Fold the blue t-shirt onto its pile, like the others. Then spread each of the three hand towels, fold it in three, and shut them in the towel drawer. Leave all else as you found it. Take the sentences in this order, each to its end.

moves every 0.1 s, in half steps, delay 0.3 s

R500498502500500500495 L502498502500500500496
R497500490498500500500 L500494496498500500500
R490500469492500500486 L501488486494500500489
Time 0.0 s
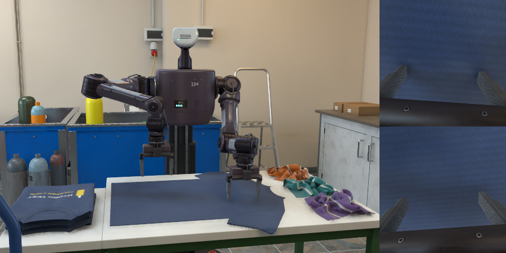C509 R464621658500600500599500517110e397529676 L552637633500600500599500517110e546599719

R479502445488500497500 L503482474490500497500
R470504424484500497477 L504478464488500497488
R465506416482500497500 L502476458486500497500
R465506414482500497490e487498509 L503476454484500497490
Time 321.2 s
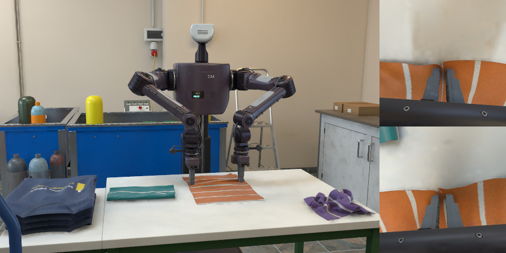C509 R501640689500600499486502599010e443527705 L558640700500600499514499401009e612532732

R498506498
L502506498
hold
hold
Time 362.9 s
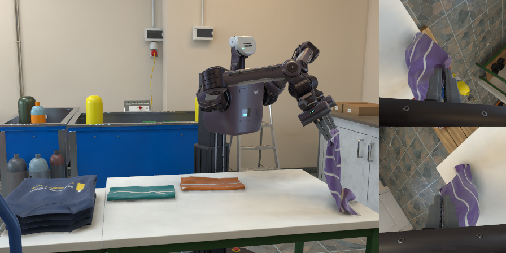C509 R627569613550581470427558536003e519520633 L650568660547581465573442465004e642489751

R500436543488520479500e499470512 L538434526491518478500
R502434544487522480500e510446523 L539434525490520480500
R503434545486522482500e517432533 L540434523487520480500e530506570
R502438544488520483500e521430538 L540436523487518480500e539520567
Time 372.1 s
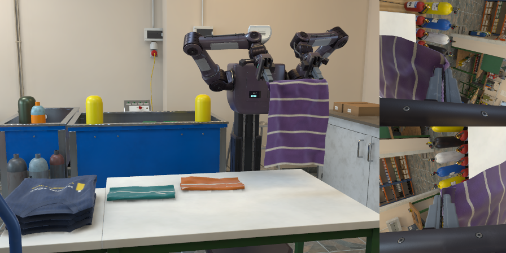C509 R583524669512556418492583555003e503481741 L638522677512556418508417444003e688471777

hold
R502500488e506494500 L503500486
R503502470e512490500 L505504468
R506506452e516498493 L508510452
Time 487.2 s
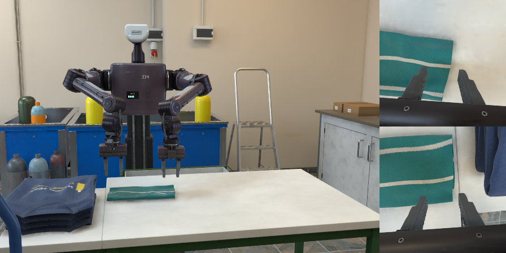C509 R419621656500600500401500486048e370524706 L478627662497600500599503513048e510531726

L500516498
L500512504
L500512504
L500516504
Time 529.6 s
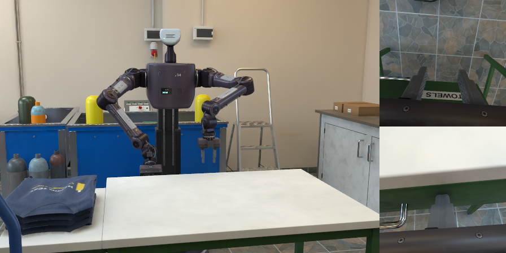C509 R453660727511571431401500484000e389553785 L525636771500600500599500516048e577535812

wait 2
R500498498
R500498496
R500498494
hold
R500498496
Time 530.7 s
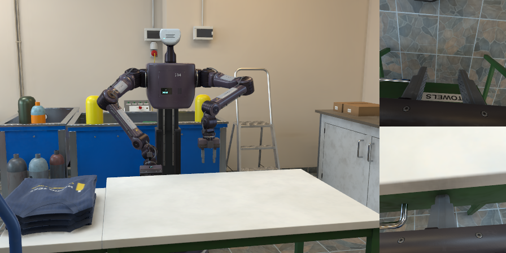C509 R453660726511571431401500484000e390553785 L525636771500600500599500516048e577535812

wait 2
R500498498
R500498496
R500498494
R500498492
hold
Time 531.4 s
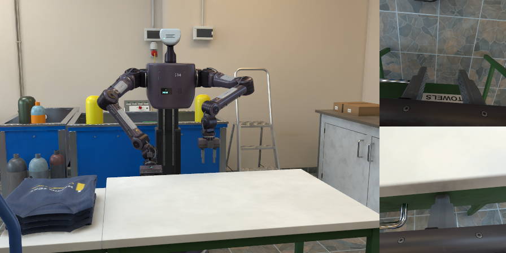C509 R453660725511571431401500484000e390553784 L525636771500600500599500516048e577535812

R500498490
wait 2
R498498504 L502498502
R497496520500502498510 L504496504500500500503
R494494544502500500507 L506492508
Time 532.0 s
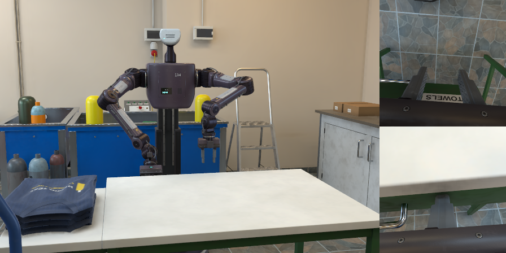C509 R453660725511571431401500484000e390553785 L525636771500600500599500516048e577535812

R489490560502500500508 L509490512500500500506
R487486566504500500500 L511490513
R487484564506500502516 L511490512500500500503
R486482557512500503500e472484509 L513490513
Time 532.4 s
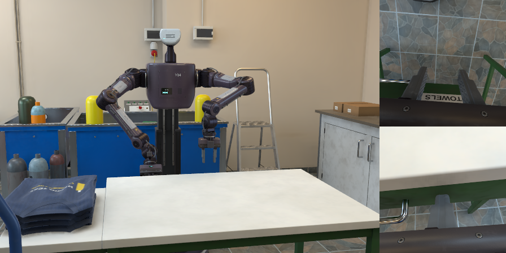C509 R452659731511572431401500484000e386552785 L526635772500600500599500516050e579535814

R484478555518500503514e468482511 L513490513500500500503
R480472553520500503500 L513490513
R476466549518500503510 L511490512500500500503
R474462543518500503500 L511490512
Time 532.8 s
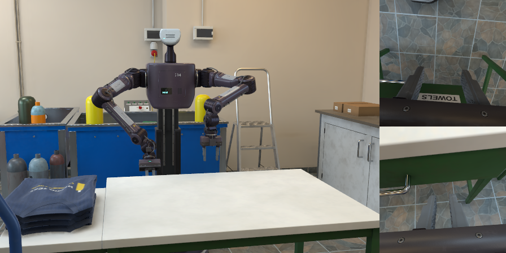C509 R449655744510577437401500484026e379548788 L529633774500600500599500516060e581533816

R474460539518500503509 L511492512
R473456535516500505500 L512492510
R471454533516500505509 L512492510500500500504
R471454529516500503500 L512492510
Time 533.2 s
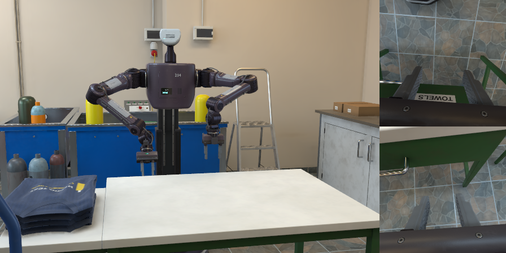C509 R444647754509585448401501484048e370544793 L531631776500600500599500516063e584533819

R471452525514500503508 L512492510
R471450523514502503500 L511492512
R471452519514502503503 L512492510500500500503
R477462513510500502500 L510494508
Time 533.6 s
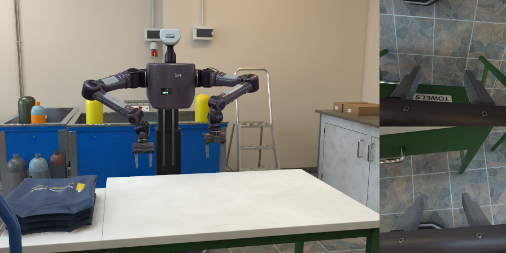C509 R438638761507590458401500484065e364538797 L534630778500600500599500516067e586532822

R486476507506500502500 L504496506
R494490504
hold
R500498502
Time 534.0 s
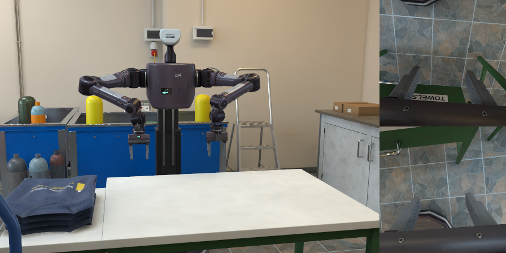C509 R433628764506594465401500484070e360534800 L536628780500600500599500516070e588531824

hold
hold
hold
hold
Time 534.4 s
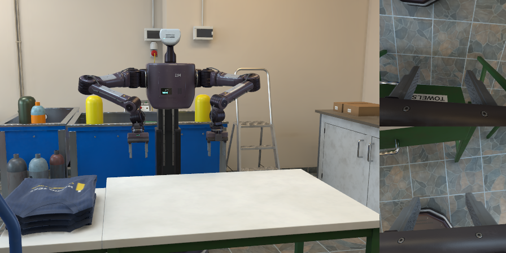C509 R432628764505594466401500484070e360534800 L536628780500600500599500516070e588531824

hold
hold
hold
hold
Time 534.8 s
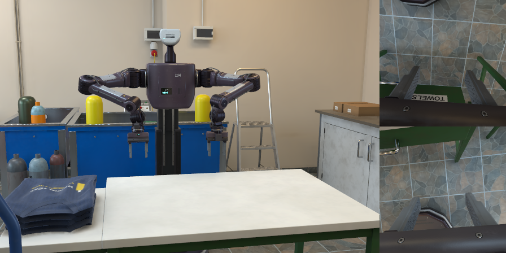C509 R432628764505594466401500484070e360534800 L536628780500600500599500516070e588531824

hold
hold
hold
hold
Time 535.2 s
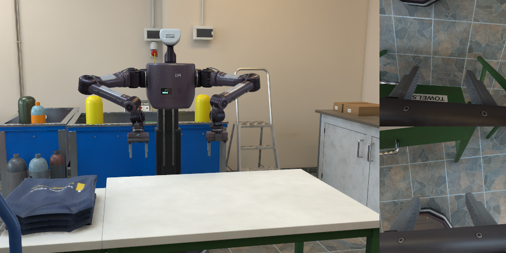C509 R432628764505594466401500484070e360534800 L536628780500600500599500516070e588531824

done
